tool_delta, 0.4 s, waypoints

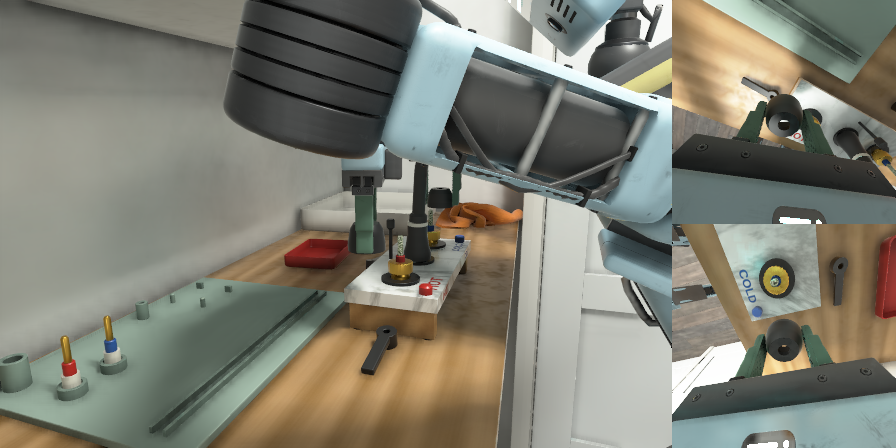R 196 147 889, 1 100 0, -92 0 39, 48. L 35 146 586, -1 100 0, 15 0 99, 48. Base. Camera 287, -1 21 98, 100 3 0

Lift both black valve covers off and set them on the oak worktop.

R476498573500500500494 L528459574500500500494 B500500500
